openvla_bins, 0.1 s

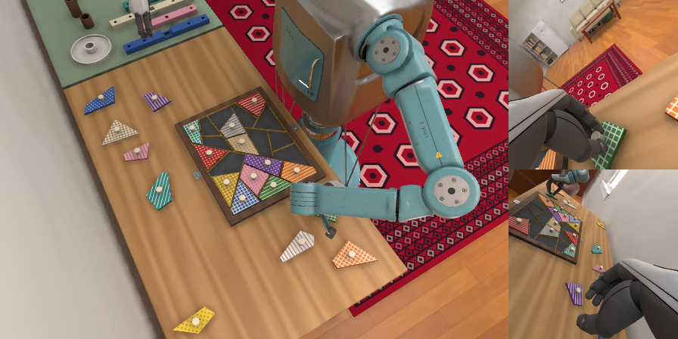R -313 -419 1151, 1 48 88, 7 87 -48, 25, tips 15 27 124, 21 67 125, 4 66 125. L 197 100 1038, 1 48 88, -71 62 -33, 8, tips 15 -34 125, 21 -58 126, 4 -57 125. Base. Camera 986, -1 -48 -88

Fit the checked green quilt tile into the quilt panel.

128 128 128 128 128 128 66 128 128 128 128 128 128 128 128 128 126 122 122 128 127 126 0 128 129 129 128 128 128 128 128 128 128 128 128
